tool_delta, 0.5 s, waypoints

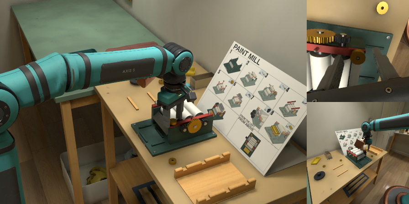R 70 734 1017, 0 100 0, -68 0 -74, 53. Camera 844, 0 55 84, 100 -1 0

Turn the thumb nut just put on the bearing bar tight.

R500501500500500461447
